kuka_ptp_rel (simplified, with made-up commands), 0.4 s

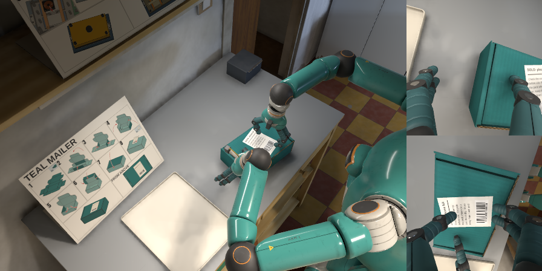R joints 97 30 -66 92 83 -96 -105, 459 23 944, 5 0 -100, -99 -11 -5, 61, tips 0 -40 139, 12 39 140, -12 39 140. L joints 63 69 -49 125 -124 72 -16, 497 186 912, 50 -17 -85, 0 -98 20, 126, tips 0 74 146, 12 -73 147, -12 -73 147. Torso joints 456. Base. Camera 120 775 2008, 40 -46 -80, -76 -64 -1

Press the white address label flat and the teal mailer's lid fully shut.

R: PTP_REL {A1 -1.59, A2 0.64, A3 -0.90, A4 3.08, A5 -2.45, A6 1.53, A7 2.01}
R: GRIP(61.0)
L: PTP_REL {A1 0.03, A2 -0.03, A3 -0.01, A4 0.05, A5 -0.03, A6 0.07, A7 0.06}
L: GRIP(115.2)
